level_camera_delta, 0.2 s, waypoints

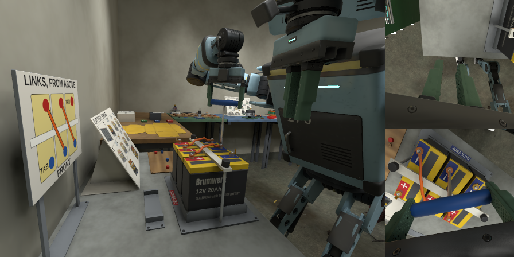R 113 29 640, 0 100 0, 89 0 -46, 99. L 169 20 292, 1 100 1, -11 -1 99, 20. Base. Camera 352, 1 19 98, 100 -5 0

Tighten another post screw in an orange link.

R500503500499486500490 L500500500 B500500500
